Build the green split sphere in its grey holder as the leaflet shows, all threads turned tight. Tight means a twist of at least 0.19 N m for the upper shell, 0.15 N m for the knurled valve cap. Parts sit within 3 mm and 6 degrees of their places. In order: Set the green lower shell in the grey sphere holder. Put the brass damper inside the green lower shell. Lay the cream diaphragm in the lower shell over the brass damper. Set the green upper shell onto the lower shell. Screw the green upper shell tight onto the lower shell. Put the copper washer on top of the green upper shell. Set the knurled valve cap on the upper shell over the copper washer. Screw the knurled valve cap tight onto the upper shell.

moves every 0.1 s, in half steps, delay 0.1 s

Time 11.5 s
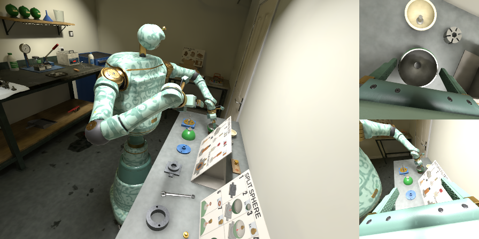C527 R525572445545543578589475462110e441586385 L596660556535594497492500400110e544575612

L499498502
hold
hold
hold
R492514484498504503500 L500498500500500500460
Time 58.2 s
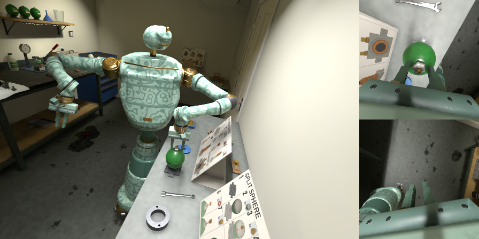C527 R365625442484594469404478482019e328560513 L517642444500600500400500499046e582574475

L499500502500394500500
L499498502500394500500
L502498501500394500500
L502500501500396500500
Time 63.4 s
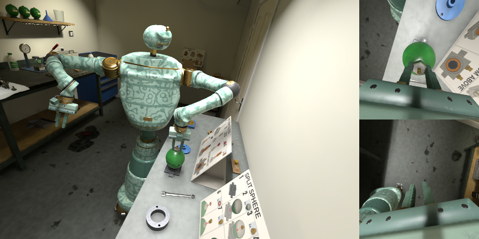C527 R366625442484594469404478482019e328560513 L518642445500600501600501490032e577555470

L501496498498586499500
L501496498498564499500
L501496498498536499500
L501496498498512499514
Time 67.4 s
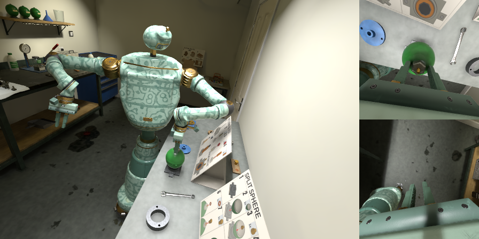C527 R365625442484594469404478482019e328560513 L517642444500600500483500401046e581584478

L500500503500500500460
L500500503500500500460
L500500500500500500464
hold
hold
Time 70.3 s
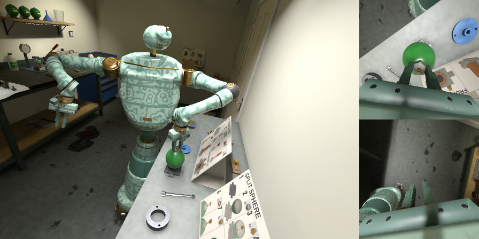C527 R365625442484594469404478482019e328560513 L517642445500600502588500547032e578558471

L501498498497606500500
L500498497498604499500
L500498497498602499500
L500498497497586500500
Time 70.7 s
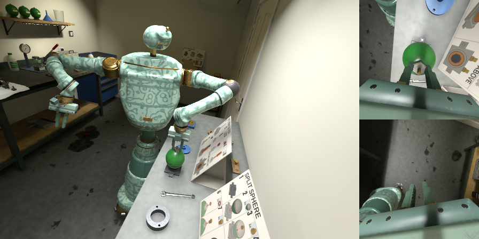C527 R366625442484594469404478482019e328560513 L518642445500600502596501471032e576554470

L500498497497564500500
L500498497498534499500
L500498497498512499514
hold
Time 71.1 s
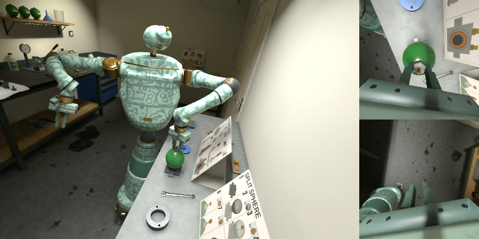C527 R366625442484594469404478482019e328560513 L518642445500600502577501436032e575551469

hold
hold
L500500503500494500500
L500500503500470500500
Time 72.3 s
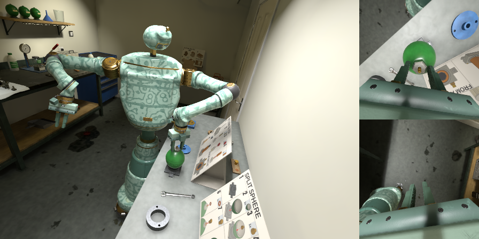C527 R365625442484594469404478482019e328560513 L518642444500600500583499556046e578558471

L502500501500394500500
L500500500500394500500
L500500500499394502500
L499500502499394502500
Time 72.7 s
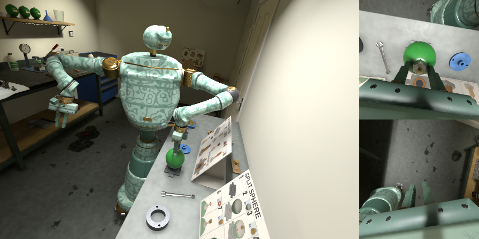C527 R365625442484594469404478482019e328560513 L517642444500600500519500598046e579563472

L502500501500394500500
L500500500500392500500
L500500500499394502500e504518505
L500500500499394502500
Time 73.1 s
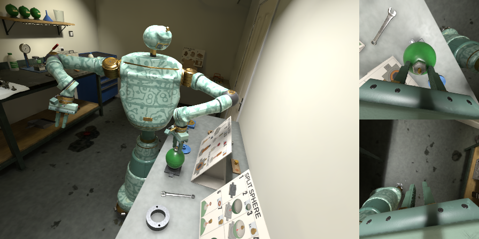C527 R365625442484594469404478482019e328560513 L517642444500600500443500582046e581568473

L499498502500394500500
L502498501500394500500
L502500501500394500500
L502500501500394500500
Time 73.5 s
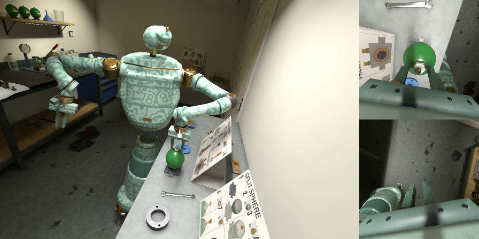C527 R365625442485594469404478482019e328560513 L518642444500600500402500518046e581572475

L500500500499394502500
L499500502499394502500
L499500502500394500500
L500500500500394500500
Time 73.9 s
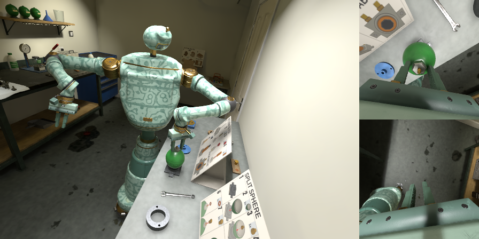C527 R365625442484594469404478482019e328560513 L517642444500600500418500443046e582578476

L500500500500396500500
L500500500500414500500
L500500500500436500500
L500500500500464500500
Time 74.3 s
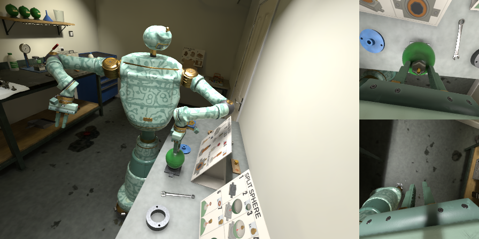C527 R365625442484594469404478482019e328560513 L517642444501600500473500404046e581584478

hold
hold
hold
L500498503500502500460
L500498503500500500460
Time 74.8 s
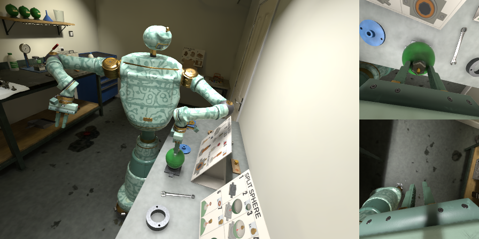C527 R365625442484594469404478482019e328560513 L517642444500600500483500401046e581585478

L500500500500500500460
L500500500500500500490
L500500500500500500490
L500500500500500500490
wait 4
L500500500500532500500
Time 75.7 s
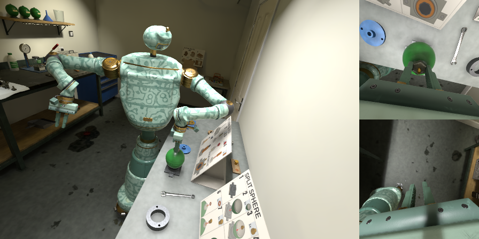C527 R365625442484594469404478482019e328560513 L517642444500600500483500401032e581585478

L500500500500564500500
L500500500500588500500
L500500500500600500500
L500500500500606500500
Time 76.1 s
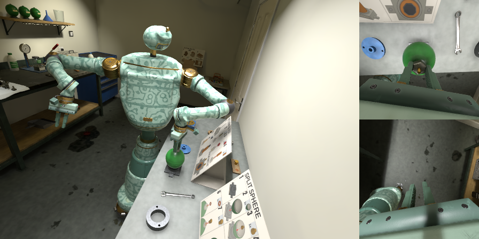C527 R365625442484594469404478482019e328560513 L517642444500600500446500416032e581582477

L500500500500606500500
L500500500498606499500
L500500500498606499500
L501500498498606499500
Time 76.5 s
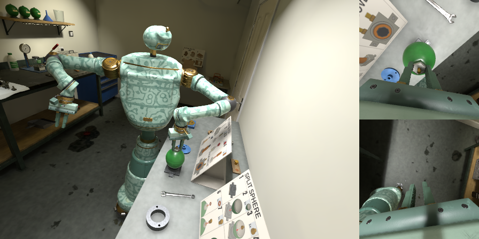C527 R365625442484594469404478482019e328560513 L517642444500600500402500480032e582576476

L500500500500604500500e499468492
L501500498498606499500
L503500500498608499500
L503500500498606499500
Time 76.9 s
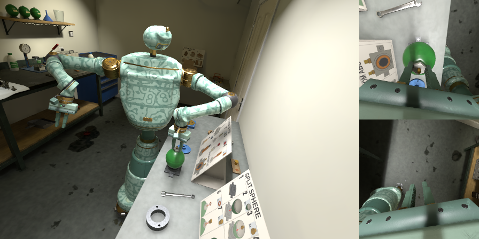C527 R365625442484594469404478482019e328560513 L517642444500600500417499556032e581570474

L501500498498606499500
L501500498498606499500
L501500498498606499500
L501500498498606499500
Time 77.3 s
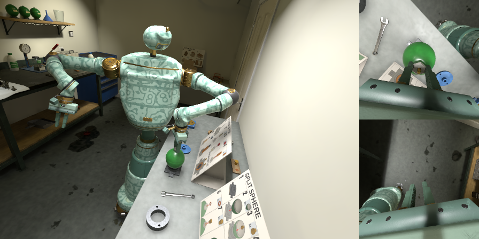C527 R365625442484594469404478482019e328560513 L517643444499600501482499598032e580565473

L501500498498608499500
L501500498498606499500
L501500498498606499500
L501500498498606499500
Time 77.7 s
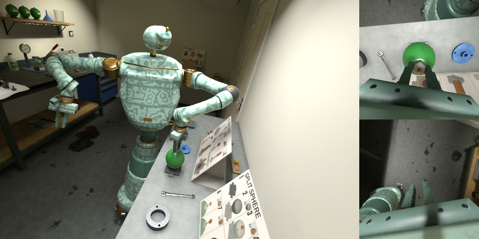C527 R365625442484594469404478482019e328560513 L517643445500600501558499581032e579560471

L501500498497604500500
L501500498497588500500
L501500498498566499500
L501500498498538499500
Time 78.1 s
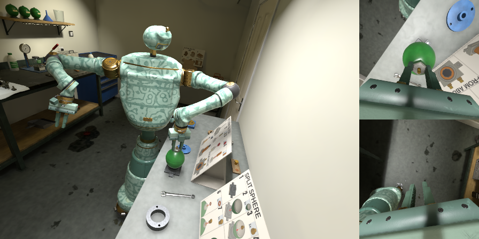C527 R365625442484594469404478482019e328560513 L518643445500600501597500523033e578556470

L500500500497516500490
L500500500500506500490
L500500500500504500490
hold
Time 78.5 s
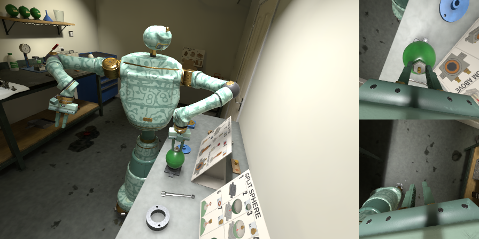C527 R365625442484594469404478482019e328560513 L518643444500600501600500507035e577555470

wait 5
L502502501
hold
hold
L502502501500502500511
hold
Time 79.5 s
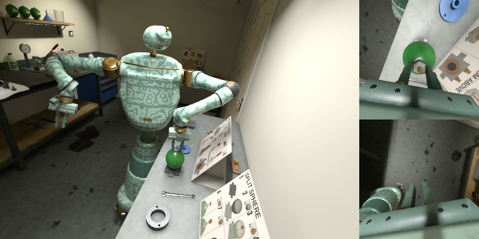C527 R365625442484594469404478482019e328560513 L518643444500600500600500507035e577555470

hold
hold
L499488502
L499470502
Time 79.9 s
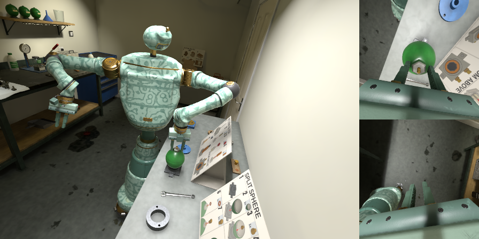C527 R365625442484594469404478482019e328560513 L518643444500600501600500506046e577556470

L501450498497496500500
L506436499492488501500
L517434500489480502500
L536442499483474502500
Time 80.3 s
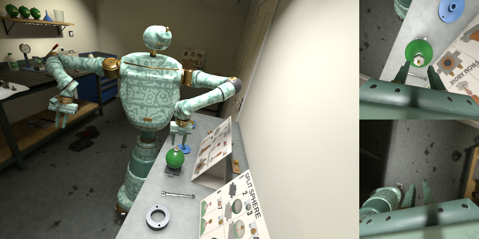C527 R365625441485594469404478482019e328560513 L519632444500600496599501512046e579550473

L553452500482470501500
L566460502482468501500
L570460503482468501500
L572460504483468500500
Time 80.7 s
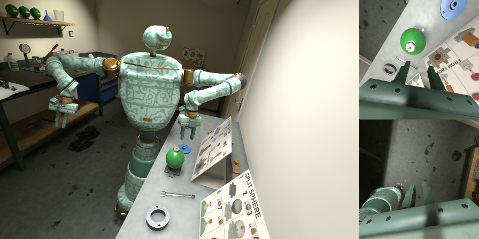C527 R366625442485594469404478482019e328560513 L530622444500599483594506534046e589547485

L575460504483466500483
L578460503486466499500
L581460506488464499500
L582460507494464501500
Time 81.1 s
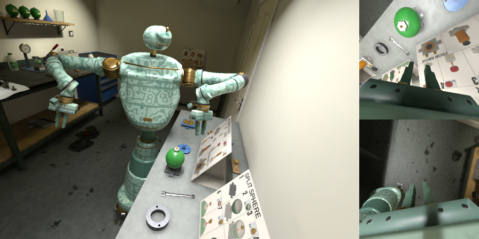C527 R365625442485594469404478482019e328560513 L546613445506596472583511555029e599548502

L586460509497462500500
L586462509499462502500
L588464509500462503500
L590466507500462503500
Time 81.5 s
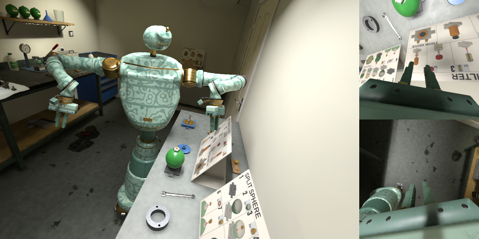C527 R365625442485594469404478482019e328560513 L564605446512595472565514575029e603553516

L591466508499462502500
L590468510499464502500
L590472510499464502500
L591474508498462503500
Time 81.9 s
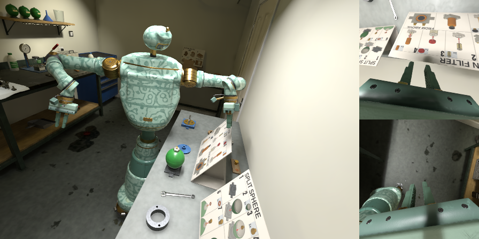C527 R365625442485594469404478482019e328560513 L583598448517595475542517589029e605558526

L588478509498462503500
L586484509499464504500
L576494509502464507500
L566506509504466511500
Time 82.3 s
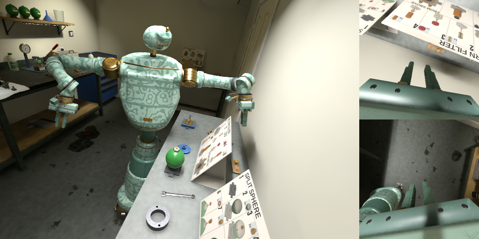C527 R366625442484594469404478482019e328560513 L601594450519596478515519597029e605561530

L555516506508466513500
L545524506509466514500
L537532508509468514500
L530540507508468516500
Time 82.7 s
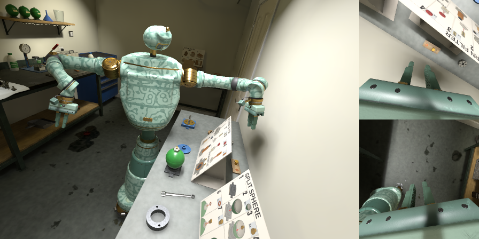C527 R366625442484594469404478482019e328560513 L613598452513598488488513598029e605561529

L522548507510468517500
L514556505511468516500
L508564503510468513500
L503574502506468509500
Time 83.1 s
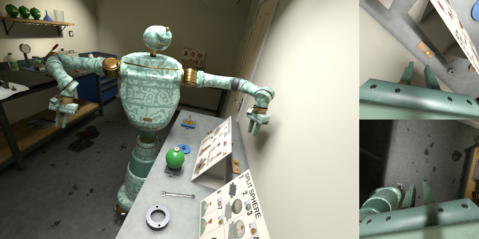C527 R366625442484594469404478482019e328560513 L617610453503600498464503593029e605560526

L502582501504466505500
L500586503500466503500
L499590502500474500500
L500590500498488499500
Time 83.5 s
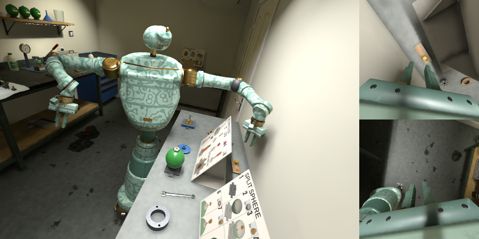C527 R366625442484594469404478482019e328560513 L617627453499600501442499582029e604561523

L500592500
L500592500
L500590500
L500586500
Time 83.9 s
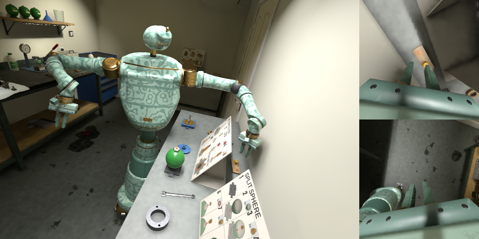C527 R366625442484594469404478482019e328560513 L617648453499600501440499580029e604563518

L499576502
L500556500
L500532500
L500512500
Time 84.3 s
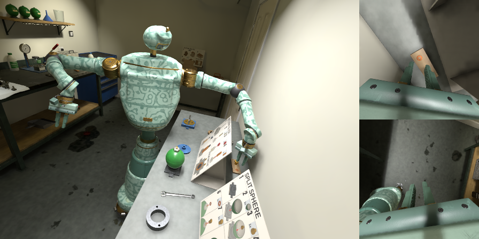C527 R366625442484594469404478482019e328560513 L617662453499600501440499580029e603567512

hold
hold
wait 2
L497514500
L497530500
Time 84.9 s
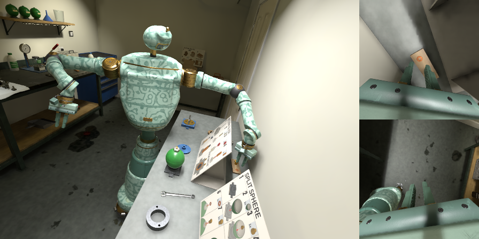C527 R366625442484594469404478482019e328560513 L617663453499600500440499580029e602567511

L499540502
L500542500
L500536500
L499528502
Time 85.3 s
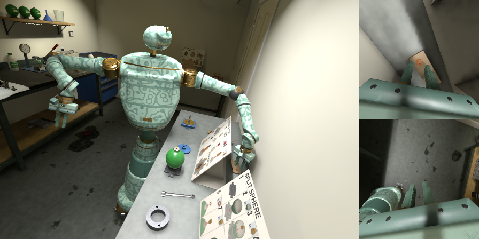C527 R366625442484594469404478482019e328560513 L617671453499600501440499580029e601570507

L499522502
L500518500
L500510500
hold
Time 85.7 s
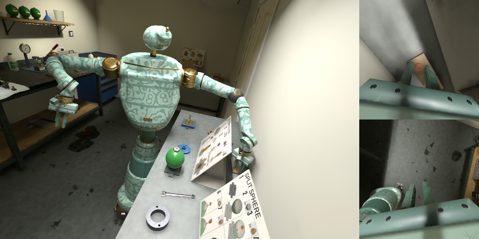C527 R366625442484594469404478482019e328560513 L617676454499600501440499580029e600573505

hold
L500502500500500500471
hold
hold
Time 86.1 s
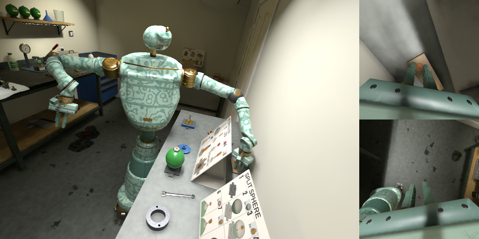C527 R365625442484594469404478482019e328560513 L617676454499600501440499580019e600573504

hold
L500498500
L500482500
L500460500
L500436500
L500418500
